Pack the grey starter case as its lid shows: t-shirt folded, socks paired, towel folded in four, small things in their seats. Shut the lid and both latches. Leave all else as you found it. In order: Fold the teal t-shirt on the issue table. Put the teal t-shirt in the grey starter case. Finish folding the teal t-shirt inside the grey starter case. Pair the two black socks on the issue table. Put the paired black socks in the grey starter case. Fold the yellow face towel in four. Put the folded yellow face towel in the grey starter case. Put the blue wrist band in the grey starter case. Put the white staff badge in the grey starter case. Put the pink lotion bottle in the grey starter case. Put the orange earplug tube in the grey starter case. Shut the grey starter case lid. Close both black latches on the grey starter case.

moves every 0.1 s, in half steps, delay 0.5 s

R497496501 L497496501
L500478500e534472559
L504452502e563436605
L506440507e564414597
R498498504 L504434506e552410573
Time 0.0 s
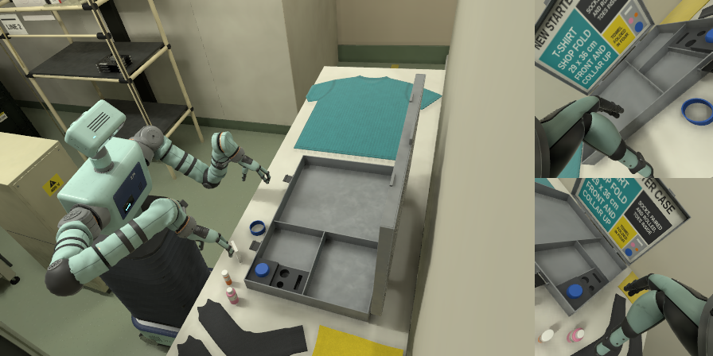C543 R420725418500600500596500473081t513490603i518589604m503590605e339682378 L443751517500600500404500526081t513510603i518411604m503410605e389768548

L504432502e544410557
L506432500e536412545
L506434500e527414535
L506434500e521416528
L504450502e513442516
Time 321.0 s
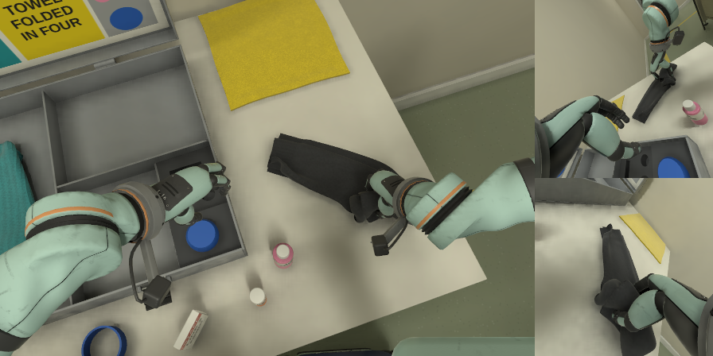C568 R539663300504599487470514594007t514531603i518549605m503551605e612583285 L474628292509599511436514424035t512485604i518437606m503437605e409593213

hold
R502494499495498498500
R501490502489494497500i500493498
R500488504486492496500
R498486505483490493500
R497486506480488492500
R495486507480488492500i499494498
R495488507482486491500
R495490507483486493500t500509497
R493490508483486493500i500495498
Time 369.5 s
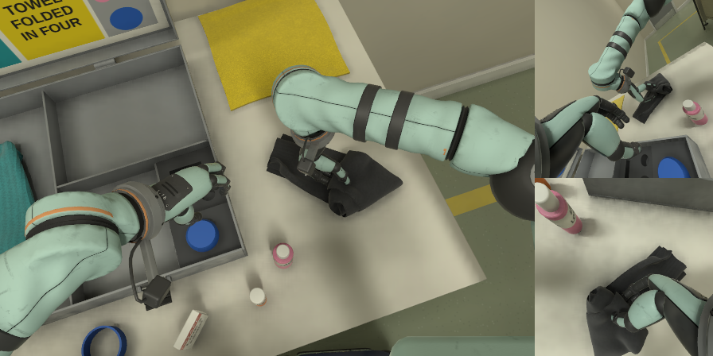C568 R524659311572560464447580527012t513528604i518552605m503552605e570604288 L474628292509599511436514424035t512485604i518437606m503437605e409593213

R505498497511500526500
R505498497511500526500t500502500
R505500497511500526500t500501500
R507500496511500526500t500501500
R507500496511500526500i500499500m500499500
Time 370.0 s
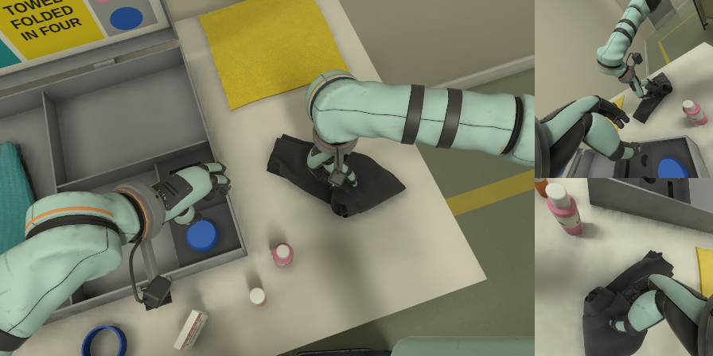C568 R525660311556578473430562535021t512522605i518556605m503556605e587602292 L474628291509599511436514424035t512485604i518437606m503437605e409593213

R504500495510502524500t500499500i500501500m500501500
R503500496508502519500i500501500
R502498499507500512500t500497500i500502500m500502500
R500498500504500507500t500496500i500502500m500502500
R498498501501500506500i500502500m500502500
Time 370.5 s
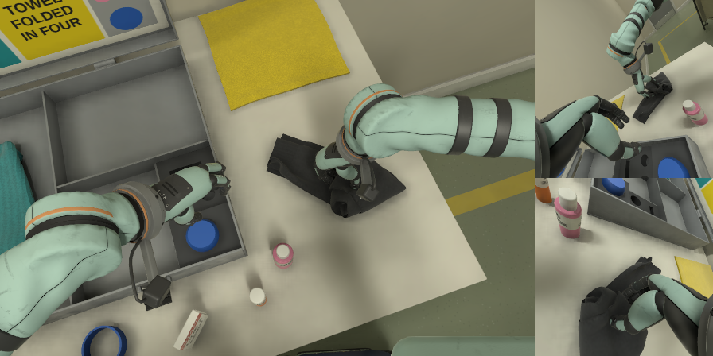C568 R525661311535592483417539540019t512524605i518556605m503555605e601606293 L474628292509599511436514424035t512485604i518437606m503437605e409593213

R498498501503500505500t501495499i500503500m500504500
R497498499503500505500m500502500
R497498499503500505500t501495500i500504500m500504500
R498498501503500505500t500496500
R498498501503500505500t500494500i500504500m500504500
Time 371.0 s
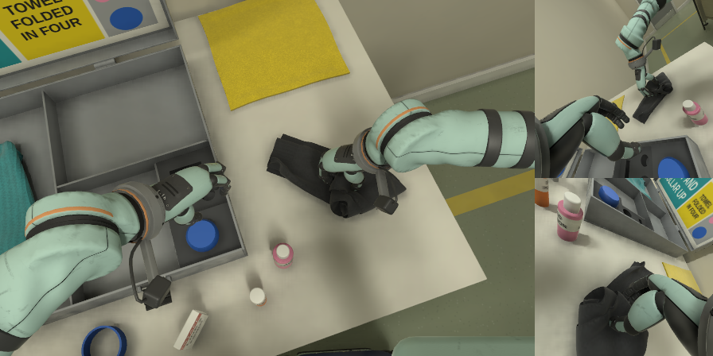C568 R525661311521597490413523543024t512521605i518557605m503557605e609609293 L474628292509599511436514424035t512485604i518437606m503437605e409593213

R499498498504500507500i500503500
R499496498505500509500t500494500i500504500m500504500
R499494498504500512500i500503500
R500494500505500513500t500495500i500504500m500504500
R500494500507500512500
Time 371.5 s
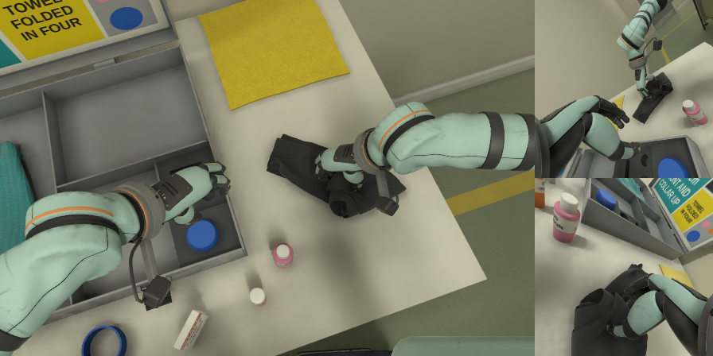C568 R524661311516598492412518544035t513514604i518562605m503562605e610611293 L474628292509599511436514424035t512485604i518437606m503437605e409593213

R500494500507500514500t500496500i500504500m500504500
R499494498507500514500
R501494497506500511500t500497500i500503500m500503500
R502496499504500507500
Rt500499500
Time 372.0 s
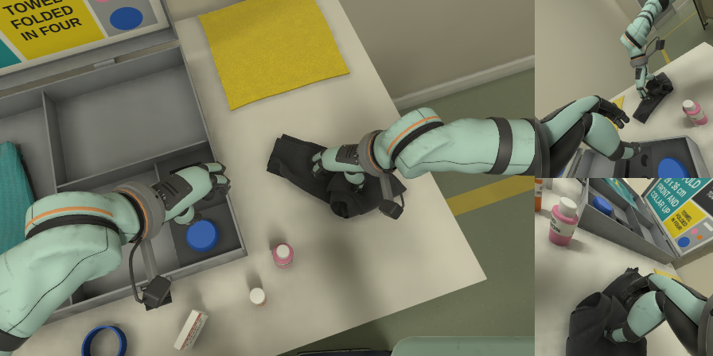C568 R523661312508600495411509544046t513508604i518566605m503566605e614613292 L474628292509599511436514424035t512485604i518437606m503437605e409593213

R501496497t500501500
R501496497
Rt500502501
hold
Rt500502500
